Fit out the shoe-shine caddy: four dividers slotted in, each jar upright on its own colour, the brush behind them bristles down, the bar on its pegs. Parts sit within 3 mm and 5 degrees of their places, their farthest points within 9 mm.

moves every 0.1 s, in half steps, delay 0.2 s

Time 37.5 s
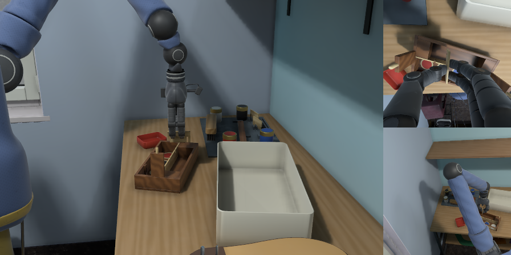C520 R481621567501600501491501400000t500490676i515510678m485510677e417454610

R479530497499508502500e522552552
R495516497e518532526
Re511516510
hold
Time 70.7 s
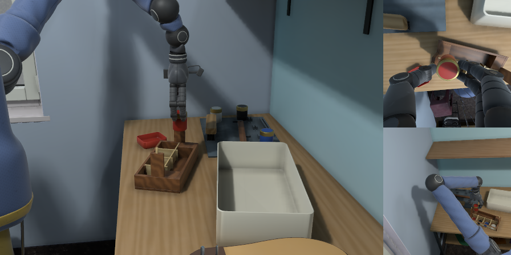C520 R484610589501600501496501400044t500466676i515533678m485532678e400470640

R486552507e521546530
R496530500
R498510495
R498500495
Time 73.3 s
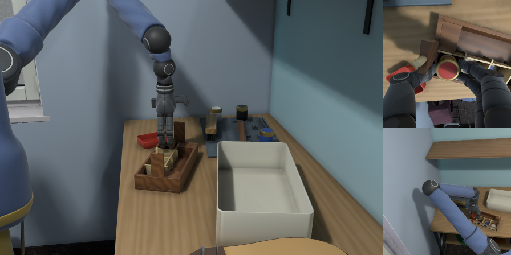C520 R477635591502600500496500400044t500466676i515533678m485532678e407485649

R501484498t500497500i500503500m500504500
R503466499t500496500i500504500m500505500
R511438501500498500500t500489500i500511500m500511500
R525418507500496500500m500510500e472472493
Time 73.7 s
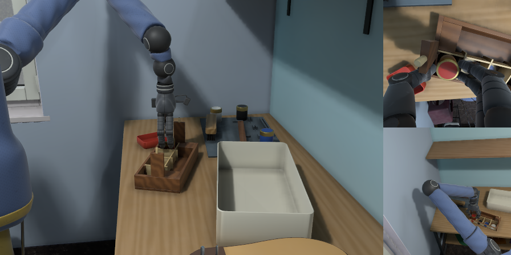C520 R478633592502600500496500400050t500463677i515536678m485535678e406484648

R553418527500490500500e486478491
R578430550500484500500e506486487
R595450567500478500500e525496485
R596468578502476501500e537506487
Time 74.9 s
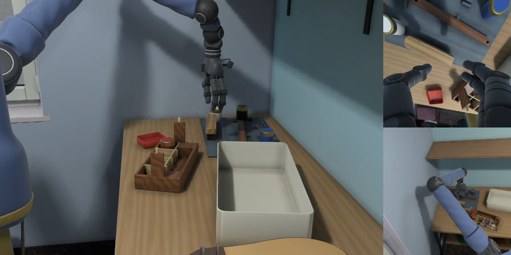C520 R524613637500600499537499407070t500453677i515546678m485546678e420486642

R565524610503474499500e574562489
R565528610505476498500e580570485
R563530610505478498500e587580479
R562530607503478499500e594596474
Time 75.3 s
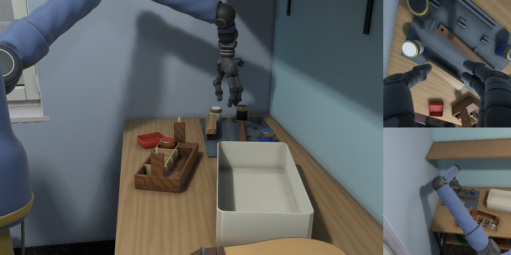C520 R539618661500600498554499416070t500453677i515546678m485546678e434497639

R556532597503478499500e595602467
R549530583503480499500
R533522556504488500500
R519516531505494498500
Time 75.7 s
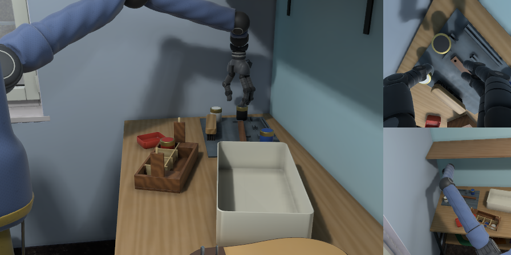C520 R552625684500600498567499426070t500453677i515546678m485546678e453516633

R507506512504496497500
R499500502
hold
hold
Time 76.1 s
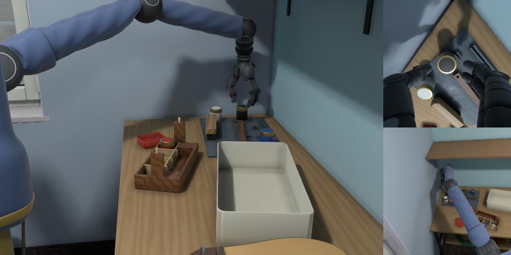C520 R556628691500600499571499429070t500453677i515546678m485546678e456521631

R499510497t500504500i500496500m500496500
R498520499t500505500i500495500m500495500
R498524499t500505500i500495500m500495500
R499522497t500505500i500495500m500495500
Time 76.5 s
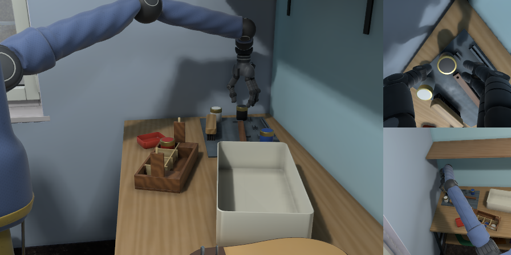C520 R556630691501600500571499429067t500455677i515544678m485544678e457523631

R497518496t500505500i500495500m500495500
R495512496502500501500t500505500i500495500m500495500
Rt500505500i500495500m500495500
Rt500505500i500495500m500495500
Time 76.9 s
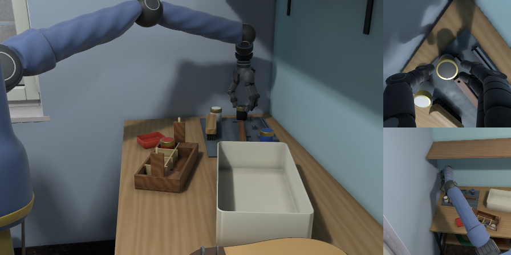C520 R556635691500600500571499429055t500461677i515538678m485538678e457525632

R499496497t500505500i500495500m500495500
Rt500502500i500495500m500495500
Rt500502500i500499500m500499500
Rt500507498i500497499m500497499
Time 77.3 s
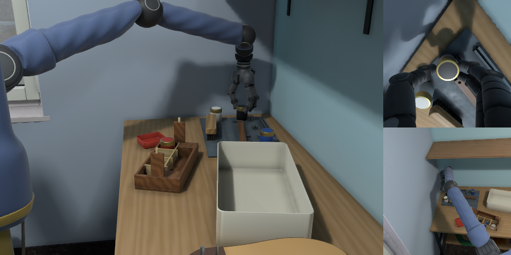C520 R556636691500600500571500429046t500465677i515534678m485533678e457526632

Rt500511497i500494498m500495498
R497496496t500512497i500493498m500493498
R497486496i500492498
R496476494
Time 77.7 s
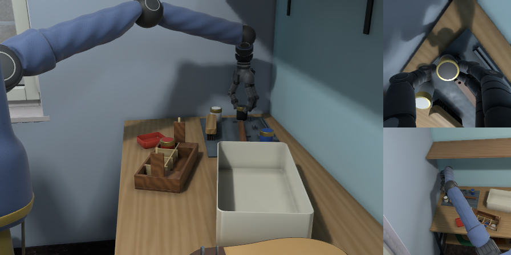C520 R556636691500600500571500429044t500466677i515533678m485533678e457526632

R492464485
R483456470
R471454440
R460456411
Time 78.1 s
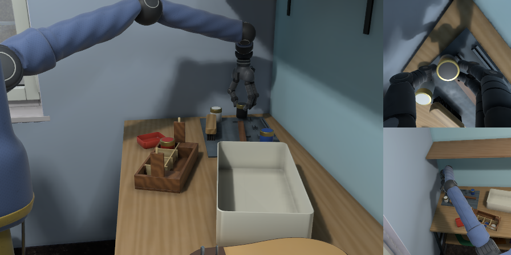C520 R555631689500600501571500429044t500467677i515533678m485533678e454519633

R455460390
R456464382
R456470378e457472520
R456474378
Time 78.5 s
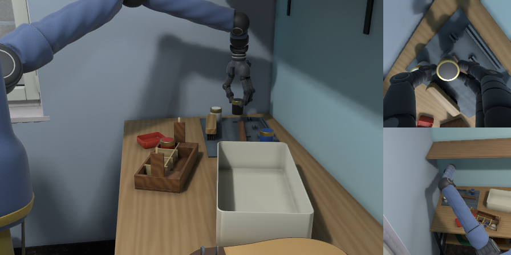C520 R547622670501600501570500429044t500467677i515533678m485533678e438503639

R454476377
R453476376
R451478375496498503500
R449482379e483498512
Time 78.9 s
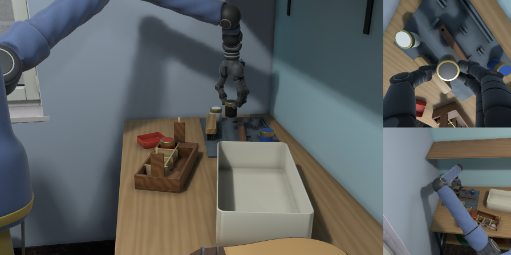C520 R537617644501600502570500429044t500467677i515533678m485533678e428495643

R444484380e482502514
R440486383497500501500e486502511
R435490385e489504508
R430490387e491506509
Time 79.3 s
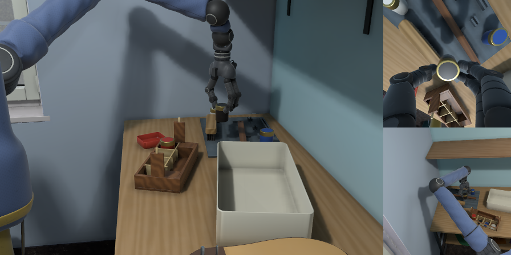C520 R525613619501600501571500430044t500467677i515533678m485533678e421493646

R423494391
R418498397
R410504404e490510511
R401508414e489514515
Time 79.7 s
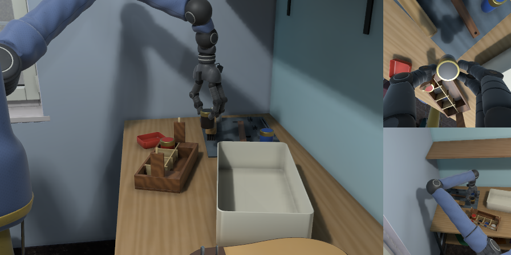C520 R509612596502600501571500430044t500467677i515533678m485533678e417492648

R395516424e485514517
R393524436e483514516
R405534453e488518516
R427542472
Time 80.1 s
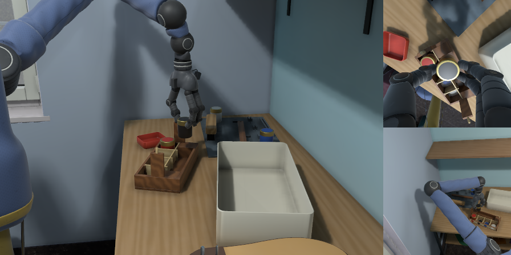C520 R487615579502600501571499430044t500467677i515533678m485533678e412494652

R459538485
R484528492
R495512496
hold
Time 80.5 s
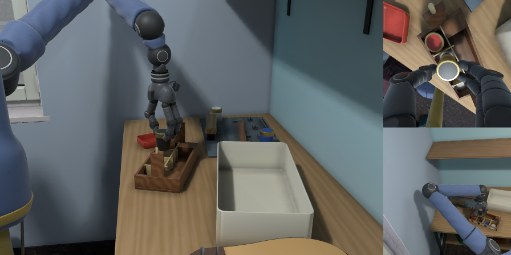C520 R474623574501600500571499430044t500467677i515533678m485533678e412496654

R499496497
hold
R499500497
R501506498500498500500
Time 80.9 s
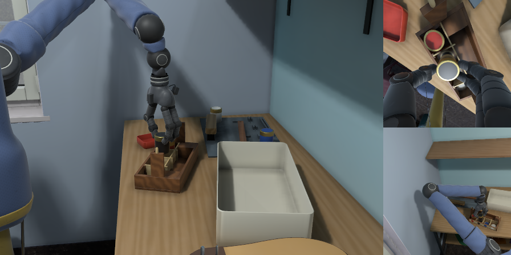C520 R473624574501600500571499430044t500467677i515533678m485533678e412497654

R500512500501498498500
R500526500
R499538497
R499538497
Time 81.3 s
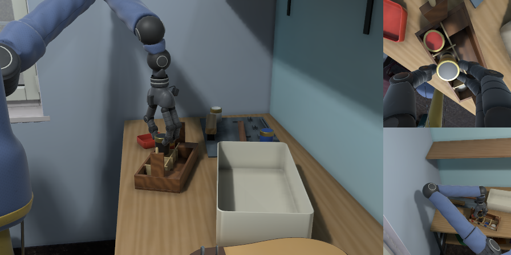C520 R473627574501600500572499430044t500467677i515533678m485533678e413498654

R499528497e517520501
R499518497e512518503
R499510497
hold
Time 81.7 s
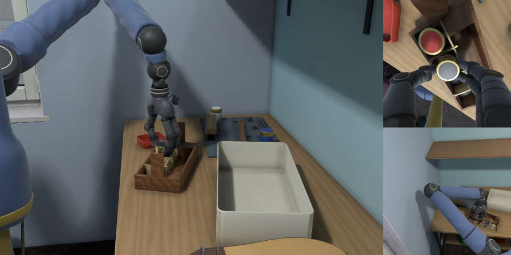C520 R474635574501600500572499430044t500467677i515533678m485533678e416501654

hold
Rt500505499i500496499m500496499
R499498497t500499500i500499500m500499500
Rt500498500i500501500m500501500
R500494496t500497500i500503500m500503500
R500480496t500497500i500504500m500504500
